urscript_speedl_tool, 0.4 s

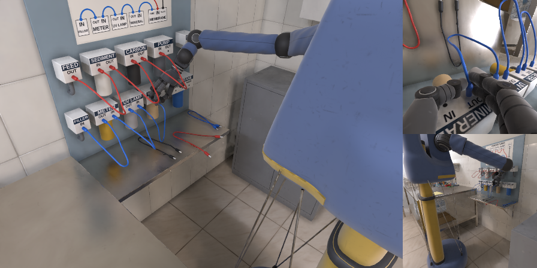R -197 658 1218, -53 80 -28, -54 -57 -62, 3, tips 0 -15 176, 15 6 178, -15 15 177. Base. Camera 1644, 3 57 82, 100 -4 0

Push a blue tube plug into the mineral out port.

speedl(in_tool([0.011, -0.001, -0.002, 0.00, 0.00, 0.00]), a=5)
rq_move(232)
set_thumb([0.000, -0.053, 0.014])
set_index([0.000, 0.064, 0.011])
set_middle([0.000, 0.039, 0.009])
set_base([0.000, 0.000, 0.000])
